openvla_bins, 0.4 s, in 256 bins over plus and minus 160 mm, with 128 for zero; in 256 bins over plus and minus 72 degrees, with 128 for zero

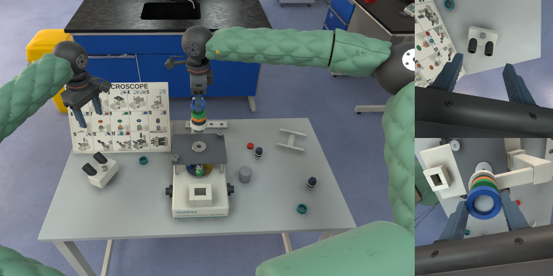R -29 -116 937, -2 69 72, -5 -72 69, 49. L -369 -66 917, -2 71 70, -44 63 -64, 61. Camera 950, 2 -71 -71

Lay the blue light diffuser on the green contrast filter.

128 132 133 128 128 128 88 128 128 128 128 128 128 141
